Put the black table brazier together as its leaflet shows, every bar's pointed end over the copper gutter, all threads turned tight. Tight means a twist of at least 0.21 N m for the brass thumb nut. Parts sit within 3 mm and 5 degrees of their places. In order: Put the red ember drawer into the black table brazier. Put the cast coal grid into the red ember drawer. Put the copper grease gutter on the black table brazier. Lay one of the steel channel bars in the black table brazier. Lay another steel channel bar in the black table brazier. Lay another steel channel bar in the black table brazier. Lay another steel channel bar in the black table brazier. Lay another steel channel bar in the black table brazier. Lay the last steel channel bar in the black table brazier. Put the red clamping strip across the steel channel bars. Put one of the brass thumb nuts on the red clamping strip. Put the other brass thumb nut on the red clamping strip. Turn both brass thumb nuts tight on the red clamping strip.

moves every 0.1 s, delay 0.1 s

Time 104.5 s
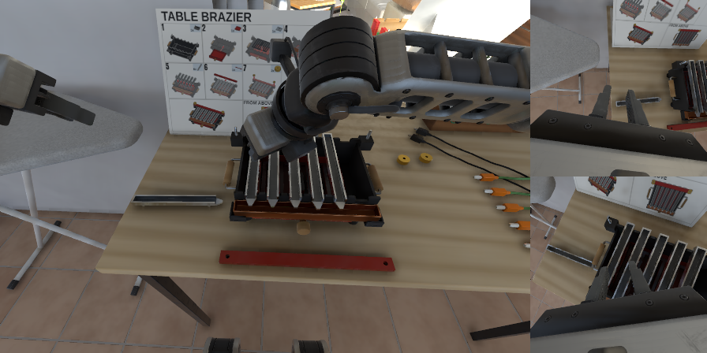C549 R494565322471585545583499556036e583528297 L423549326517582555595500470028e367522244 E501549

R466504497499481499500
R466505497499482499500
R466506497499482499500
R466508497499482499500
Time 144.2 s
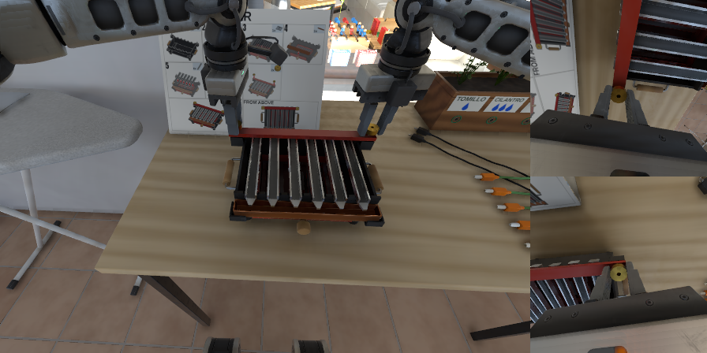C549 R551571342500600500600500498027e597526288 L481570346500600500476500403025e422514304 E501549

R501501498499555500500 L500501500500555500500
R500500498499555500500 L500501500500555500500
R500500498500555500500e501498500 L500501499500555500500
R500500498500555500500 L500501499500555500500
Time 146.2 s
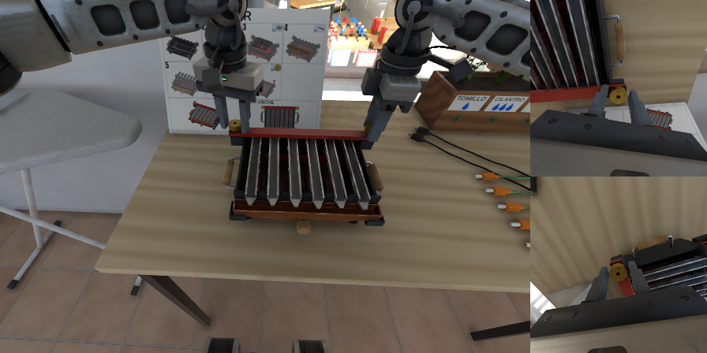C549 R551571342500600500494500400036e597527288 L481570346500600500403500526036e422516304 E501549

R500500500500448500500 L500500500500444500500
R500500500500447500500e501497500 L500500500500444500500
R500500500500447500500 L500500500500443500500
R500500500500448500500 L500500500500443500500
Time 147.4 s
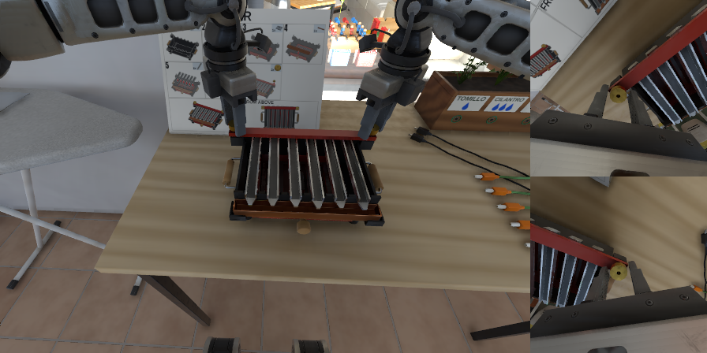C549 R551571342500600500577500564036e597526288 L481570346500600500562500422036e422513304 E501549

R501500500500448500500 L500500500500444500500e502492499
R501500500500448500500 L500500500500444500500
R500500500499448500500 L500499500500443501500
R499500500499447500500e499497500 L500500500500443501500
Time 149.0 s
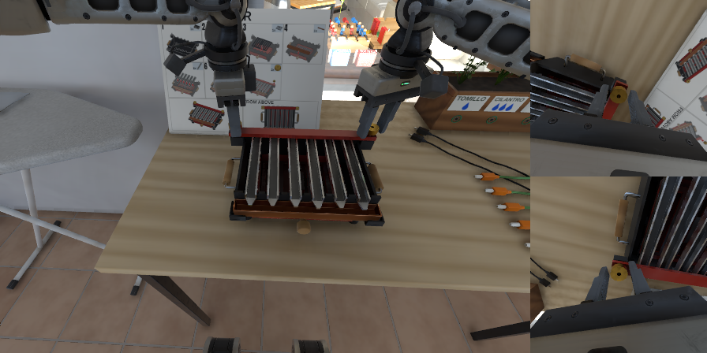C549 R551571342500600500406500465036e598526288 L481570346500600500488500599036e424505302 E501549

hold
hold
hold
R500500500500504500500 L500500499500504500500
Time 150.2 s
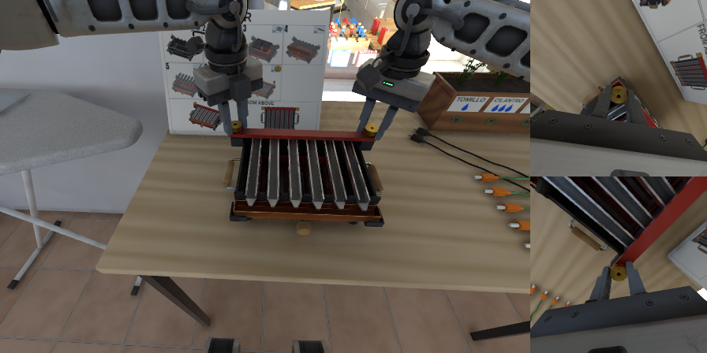C549 R551571342500600500431500572027e597526288 L481571346500600500587500550025e423510303 E501549

R502500500500557500500 L500500500500557500500
R502500500500557500500 L500499500500557500500e500502500
R502500500500557500500e502498500 L500499500500556500500
R502500499500557500500 L500499500500556500500
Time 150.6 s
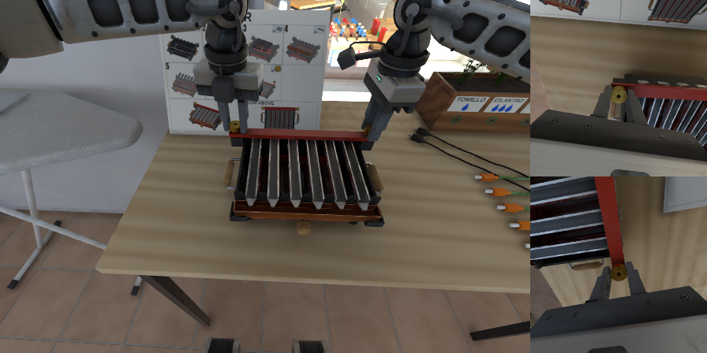C549 R551571342500600500508500600027e597527288 L481571346500600500595500469025e423512303 E501549

R502500499500557500500 L500499500500557500500
R502500499500556500500 L500499500500557500500
R502500499500556499500 L500499500500557500500
R501500498500557499500 L500499500500556500500
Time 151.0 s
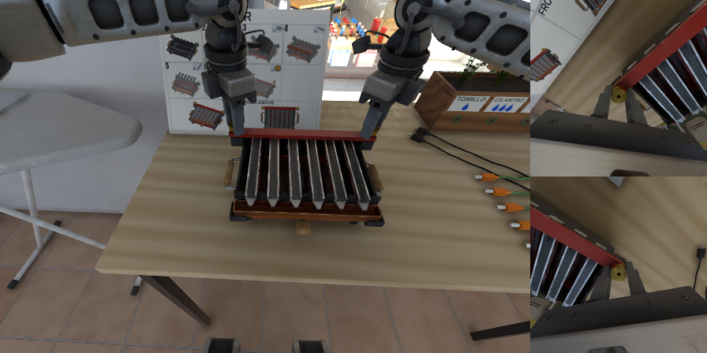C549 R551571342500600500579500561027e597526288 L481571346500600500540500409025e422513304 E501549

R501500498500557500500 L500499500500556500500
R501500498499556500500 L500499499500557500500
R501500498499556500500 L500499499500557500500
R501500498499557500500e501497500 L500499499500557500500
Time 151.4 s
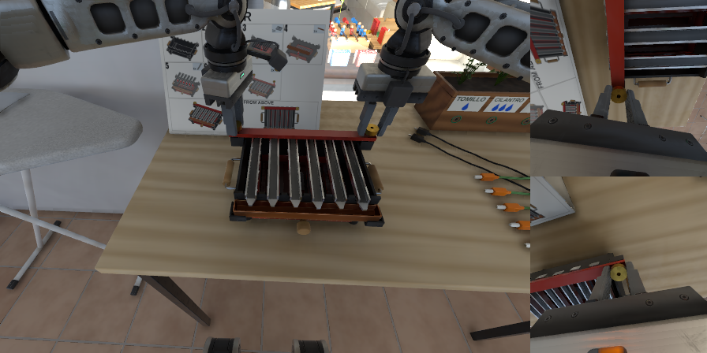C549 R551571342500600500598500482027e597527288 L481571346500600500459500409025e422515304 E501549

R500500498500557500500 L500499499500556500500
R500500498500557500500 L500499499500556500500
R500499498499556500500 L500499499500557500500e500500500
R500499499499556500500 L500499499500557500500
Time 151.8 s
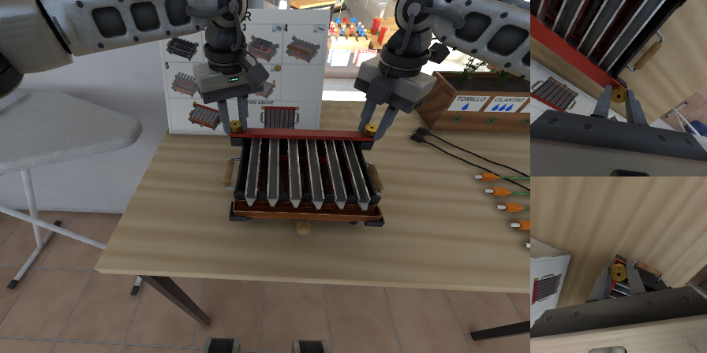C549 R551571342500600500552500415027e597526288 L481571346500600500405500469025e422517304 E501549

R500499499500557500500 L500499499500557500500
R500499499500553500500 L500499499500553500500
R500499499500533500500 L500499499500533500500
R500499500500512500500 L500499499500512500500
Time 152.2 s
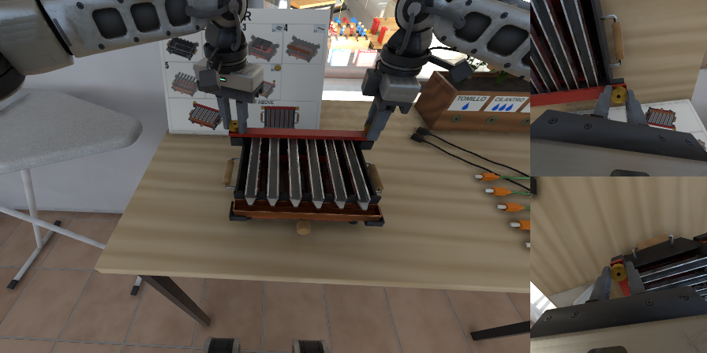C549 R551571342500600500474500403027e597527288 L481571346500600500412500548025e422518304 E501549

hold
hold
R500499500500500500510 L500499499500500500511
R500499500500500500509
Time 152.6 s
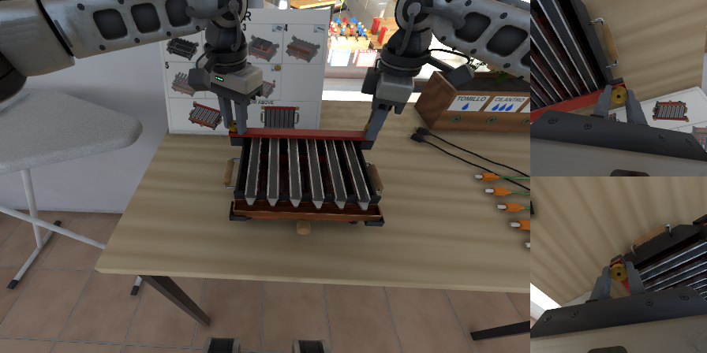C549 R551571342500600500464500407027e597527288 L481571346500600500418500557025e422518304 E501549

hold
hold
R499501500500496500500 L500500500500496500500
R500501499500477500500 L500500500500477500500
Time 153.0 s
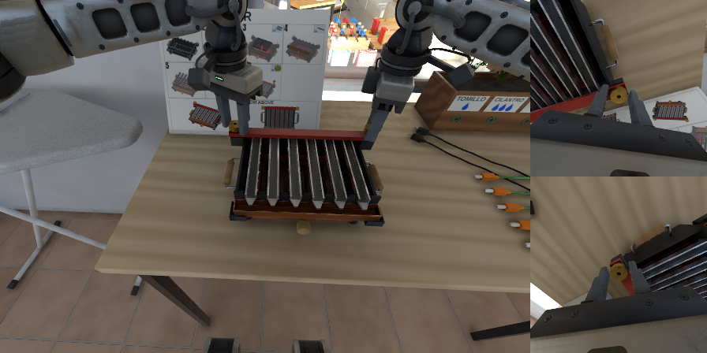C549 R551571342500600500464500407036e597527288 L481570346500600500418500558036e422518304 E501549

R500500499499456500500 L500500500500456500500
R500500500499446500500 L500500500500445500500
R500500500500444500500 L500500500500443500500e500494499
R500500500500443500500 L500500500500444500500
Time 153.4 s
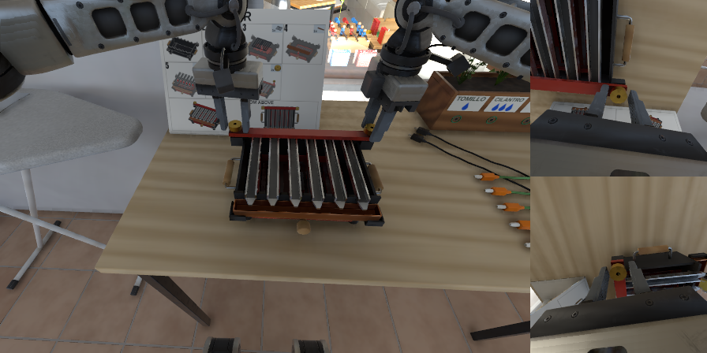C549 R551571342500600499516499401036e597527288 L481570346500600500400500507036e422517304 E501549

R500500500500443500500 L501500500500444500500
R500500500500444500500 L500500500500443500500
R500500500500444501500 L500500500500443500500
R500500500500443501500e501497500 L500500500500444500500
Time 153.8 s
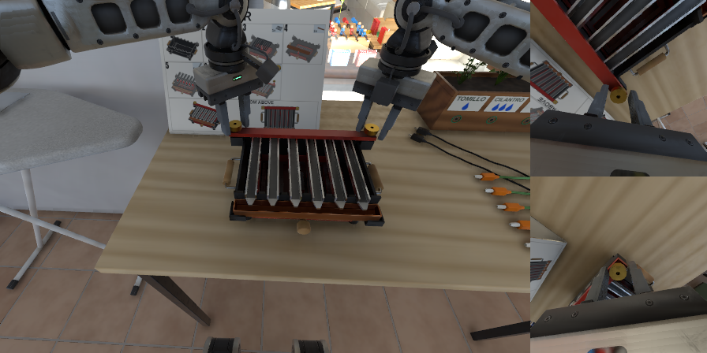C549 R551571342500600500584499446036e597527288 L481570346500600500428500431036e422515304 E501549

R500500500500443500500 L500500500500444500500
R500500500500444500500 L500500500500443500500
R500500500500444500500 L500500500500443500500
R500500500500443500500 L500500501500444500500e501494499
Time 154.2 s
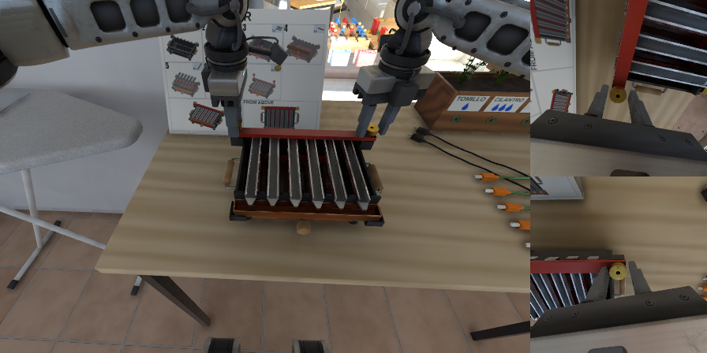C549 R551571342500600500596500527036e597526288 L481570346500600500503500400036e422514304 E501549

R500500500500443500500 L500500500501444500500
R500499500500444500500 L500499500501443500500
R500499500500444500500 L500500500500443500500
R500500500500443500500 L500500500500444500500
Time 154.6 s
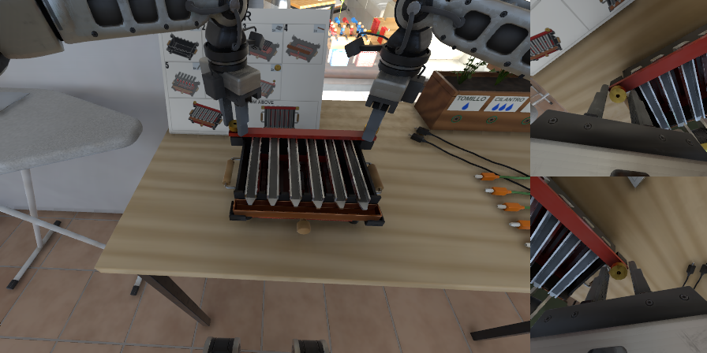C549 R551571342500600500545500589036e597526288 L481570346500600500576500436036e422512304 E501549

R500500500500443500500 L500500500500444500500
R500500500500444500500 L500500500500444500500e500493498
R500500500500444500500 L500500500500443500500
R500500500499443500500 L500500500500443500500
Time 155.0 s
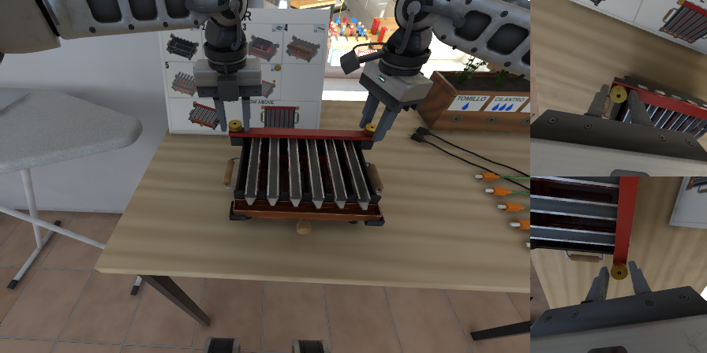C549 R551571342500600500463500593036e597526288 L481570346500600500599500513036e423510303 E501549

R500500500499443500500 L500500500500444500500
R500500500500444500500 L500500500500444500500
R500500500500444501500 L500500500500443500500
R500500500500444500500e500496500 L500500500500443500500e503491498
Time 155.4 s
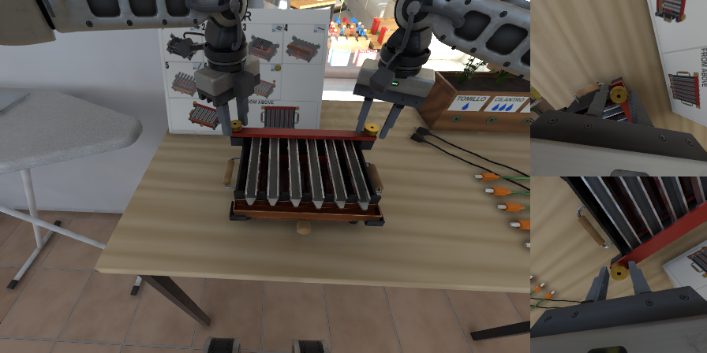C549 R551571342500600500406500535036e597526288 L481570346500600500556500583036e423508303 E501549

R500500500500447500500 L500500500500448500500
R500500500500466500500 L500500500500467500500
hold
L500500500
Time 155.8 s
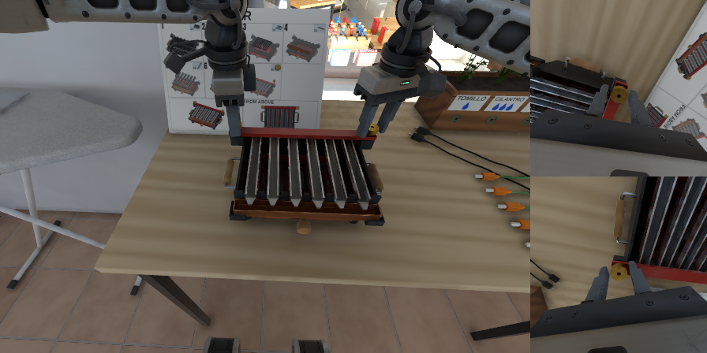C549 R551570342500600500406500466036e598525288 L481570346500600500490500599036e424505302 E501549

R500500500500500500464 L500500500500500500464
hold
hold
hold
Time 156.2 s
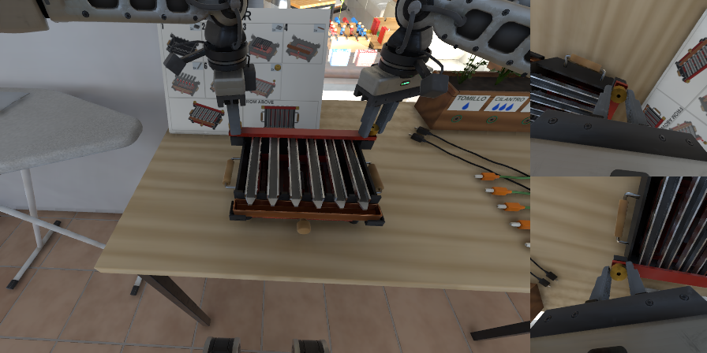C549 R551571342500600500406500465027e598525288 L481570346500600500488500599025e424505302 E501549

R500500500500504500500 L500500500500504500500
R500500500500523500500 L500500500500523500500
R500500500500544500500 L500500500500544500500
R500500500500555500500 L500500500500555500500
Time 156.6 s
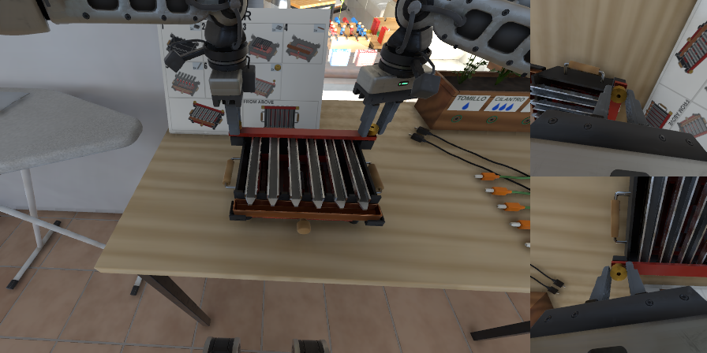C549 R551571342500600500401500487027e597525288 L481570346500600500511500599025e424505302 E501549

R501500500500557500500 L500500500500557500500
R501500500500557500500 L500500500500556500500
R501500500500556500500 L500500500500556500500
R501500500500556500500 L500500500500557500500
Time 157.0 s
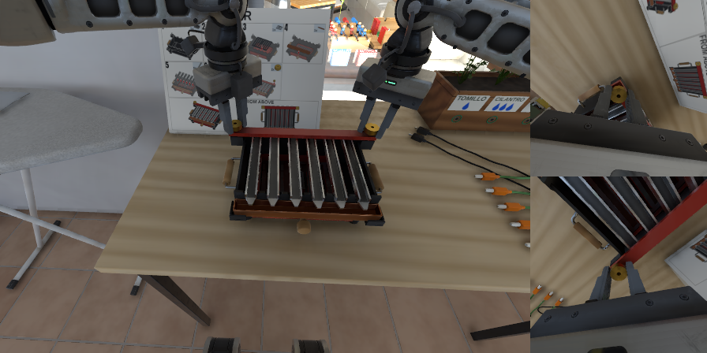C549 R551571342500600500424500565027e597526288 L481570346500600500581500559025e423508303 E501549

R501500500500557500500 L500500500500557500500
R502500500500557500500 L500500500500556500500
R502500500500557500500e501497500 L500500500500556500500
R502500500500557500500 L500500500500557500500
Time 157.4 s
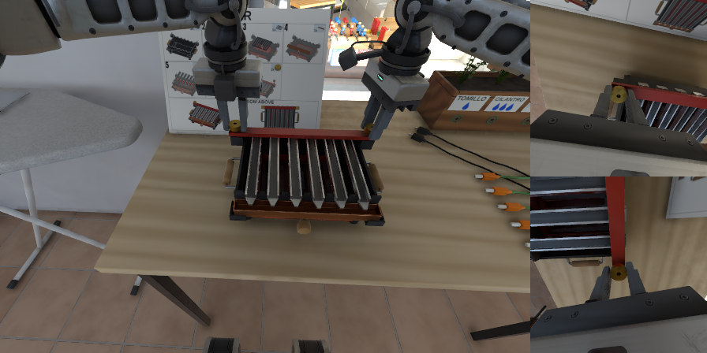C549 R551571342500600500497500600027e597526288 L481570346500600500598500479025e422511303 E501549

R502500499500557500500 L500500500500557500500
R502500499500557500500 L500500500500556500500
R502500499500557499500 L500499500500556500500
R502500499499556499500 L500499500500557500500
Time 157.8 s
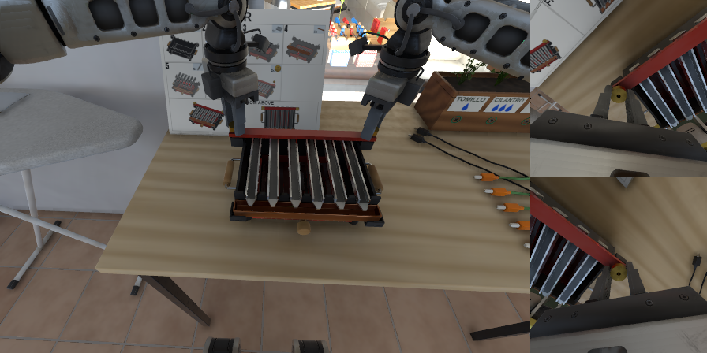C549 R551571342500600500573500569027e597527288 L481571346500600500550500413025e422514304 E501549

R501500499499556500500 L500499500500557500500e499500499
R501499498500557500500 L500499500500556500500
R501499498500557500500e501498500 L500499500500556500500
R501499498499557500500 L500499500500557500500
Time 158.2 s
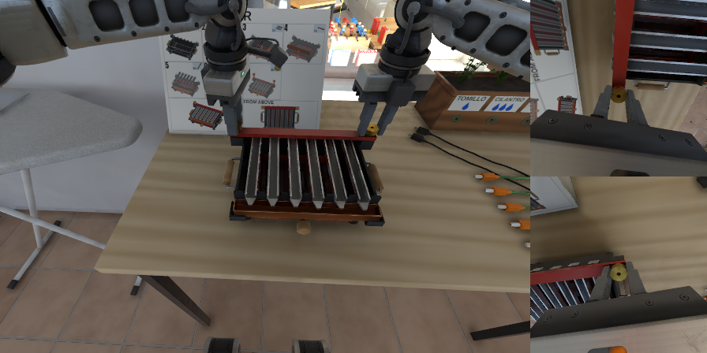C549 R551571342500600500600500492027e597527288 L481570346500600500469500405025e422514304 E501549

R501499498499556500500 L500499500500557500500
R500499498500556500500 L500499500500557500500
R500499498500557500500 L500499499500557500500
R500499499500557500500 L500499499500556500500
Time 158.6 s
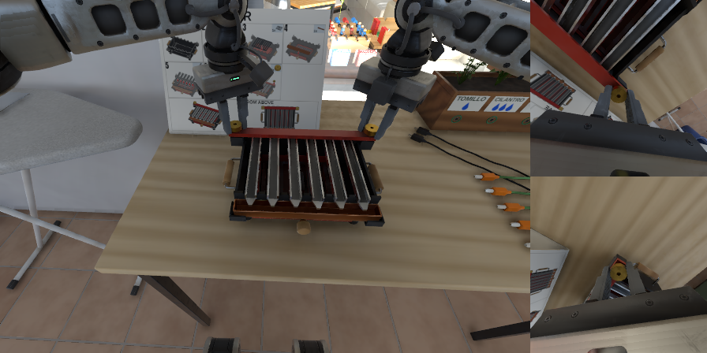C549 R551571342500600500561500421027e597527288 L481570346500600500408500460025e422516304 E501549

R500499499500556500500 L500499499500556500500
R500499499500556500500e501498500 L500499499500557500500
R500499499500553500500 L500499499500553500500
R500499499500534500500 L500499499500533500500
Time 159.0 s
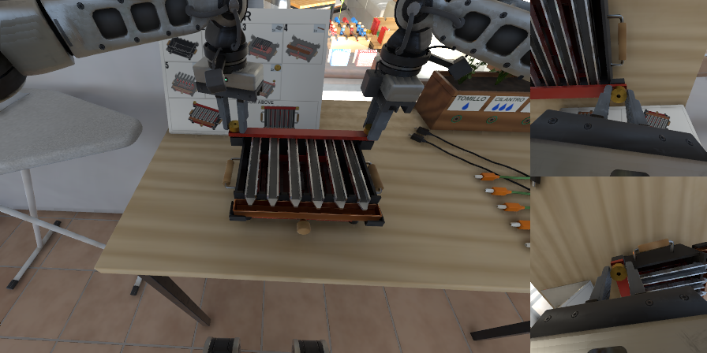C549 R551571342500600500483500401027e597526288 L481570346500600500408500540025e422518304 E501549

L500499499500513500500
R500499500500502500500
hold
R500499500500500500510 L500499499500499500511
